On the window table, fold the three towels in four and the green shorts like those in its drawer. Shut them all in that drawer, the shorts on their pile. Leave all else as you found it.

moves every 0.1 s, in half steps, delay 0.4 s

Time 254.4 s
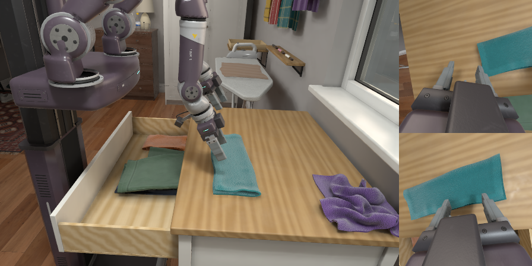C525 R524608444544589508490514401075e490487437 L531597524552585503463526411053e492479522

R518516542492490527504 L507490506490484502500
R518520542492492527500 L507490506490484502500
R517526540491492525500 L509490507493484503500
R513540529495494519500 L508492508494486502500
R506552515498496512500 L507492506494486501503
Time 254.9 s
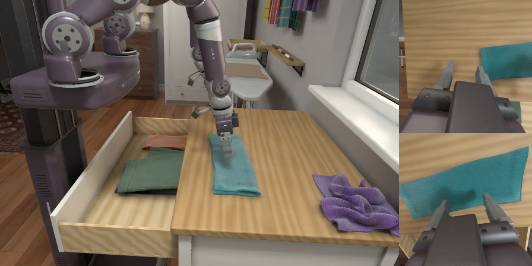C525 R530613455518598505495506400086e493491444 L534595527550587504477518404053e491477523

R500548504500498504500 L503492503496490500500
R498532501 L500494500496494502500
R497516499
hold
L499498498
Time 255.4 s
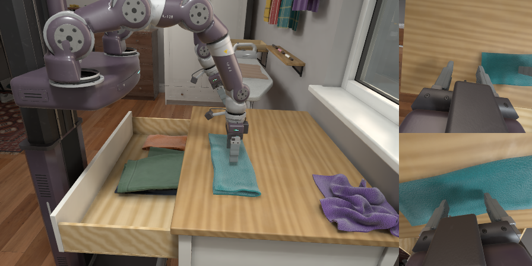C525 R534624464499600500500500400086e498506450 L536593529547588505491510401056e490475525

hold
hold
L497498499
hold
hold
